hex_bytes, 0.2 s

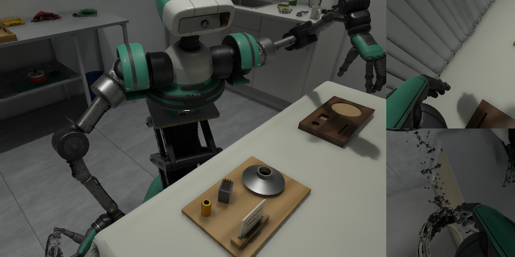R -458 856 526, -94 -26 -23, 8 49 -87, 96, tips 15 -17 121, 22 115 119, 5 108 125, -12 110 120, -28 103 103. L 492 349 769, 0 100 1, -33 -1 94, 96, tips 15 12 123, 21 -106 124, 4 -106 125, -13 -107 122, -28 -104 102. Base. Camera 1448, 0 57 82, 100 -1 0

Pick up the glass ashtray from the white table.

7BE7D27A28F767D7FF000800800800800800800800800800800800800800800800800800800800800800000800800800800800800800800800800800800800800800800800800
